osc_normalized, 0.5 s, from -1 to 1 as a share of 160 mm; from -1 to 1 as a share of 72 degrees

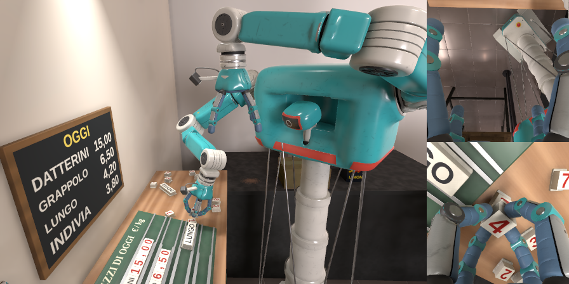R 390 -247 64, 24 -25 -94, -71 -70 1, 22, tips 0 -17 123, 19 0 122, 0 18 123, -17 0 123. L 418 -25 431, 0 0 -100, 0 -100 0, 126, tips 0 73 123, 73 0 123, 0 -73 123, -73 0 123. Base. Camera 846 372 573, -64 -71 -31, -73 68 -4

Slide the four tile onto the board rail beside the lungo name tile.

[0.016, 0.027, -0.007, -0.003, -0.007, -0.010, 0.89, 0.000, 0.000, 0.000, 0.000, 0.000, 0.000, 0.000, 0.000, 0.000, 0.000, 0.000, 0.000, 0.000, 0.000, 0.000, 0.000, 0.000, 0.000, -1.00, 0.000, 0.000, 0.000, 0.000, 0.000, 0.000, 0.000, 0.000, 0.000, 0.000, 0.000, 0.000, 0.000, 0.000, 0.000]
